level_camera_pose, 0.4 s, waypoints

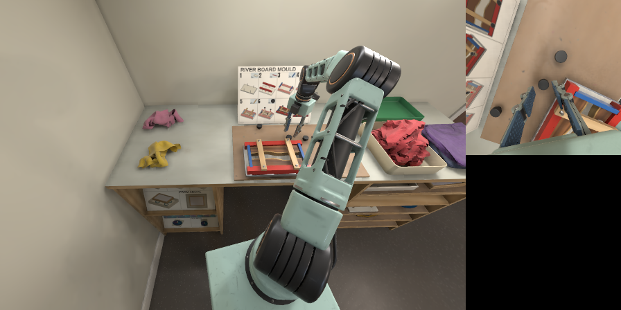R 296 594 652, 0 100 0, 67 0 -74, 44. Base. Camera 669, 0 77 64, 100 0 0
R574649413500600500567500426044 B500500500

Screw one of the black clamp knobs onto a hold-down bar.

R573658413501600500567500426044
